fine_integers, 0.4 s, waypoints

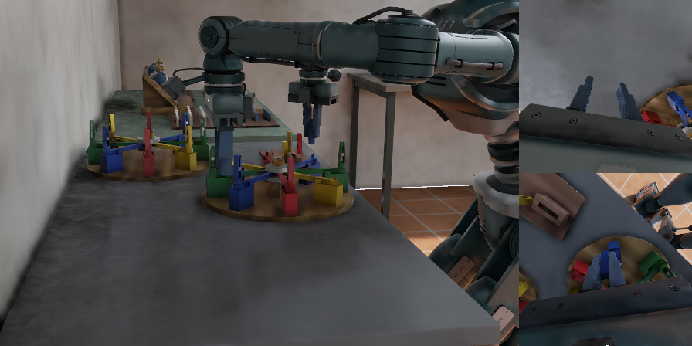R 361 -231 126, 0 -1 -100, -88 47 -1, 12. L 520 303 170, 1 0 -100, 24 -97 0, 40. Base. Camera 406 1376 427, 5 -97 -24, -100 -5 0
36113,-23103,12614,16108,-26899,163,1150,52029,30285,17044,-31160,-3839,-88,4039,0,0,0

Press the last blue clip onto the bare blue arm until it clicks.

35828,-20395,11043,14932,-27627,2,0,52000,30278,17057,-31165,-3839,-86,4039,-4,5,1
